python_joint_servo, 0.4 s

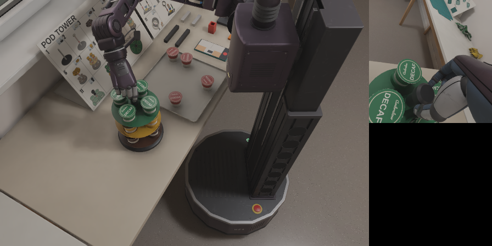R joints 99 19 -90 94 123 -64 -44, 416 88 225, -1 -1 -100, -39 92 0, 22, tips 14 15 105, 12 62 105, 6 38 59, -8 35 52, -18 34 47. Torso joints 594. Base. Camera 261 708 999, 0 -55 -83, -100 0 0
arm.servo_j([1.722, 0.340, -1.577, 1.632, 2.150, -1.121, -0.761])
arm.gripper.move(0.022)
arm.move_thumb(0.014, 0.015, 0.105)
arm.move_index(0.012, 0.062, 0.105)
arm.move_middle(0.006, 0.038, 0.059)
arm.move_ring(-0.008, 0.035, 0.052)
arm.move_little(-0.018, 0.034, 0.047)
torso.move(0.594)
base.move(0.000, 0.000, 0.000)

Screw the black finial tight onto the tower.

arm.gripper.move(0.014)
arm.move_thumb(-0.004, 0.022, 0.105)
arm.move_index(0.030, 0.055, 0.105)
arm.move_ring(-0.009, 0.035, 0.051)
